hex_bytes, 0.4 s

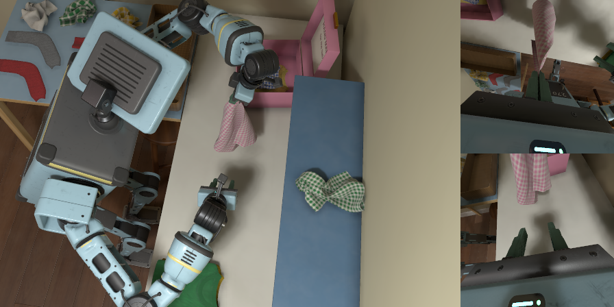R -32 1399 581, 16 65 74, 99 -8 -14, 43. L 0 1243 792, -36 93 7, -19 0 -98, 2. Base. Camera 2399, -1 90 44, 100 1 0

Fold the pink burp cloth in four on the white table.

7C27E680A8948318A19B97F283480B7706E869BFFF800800800
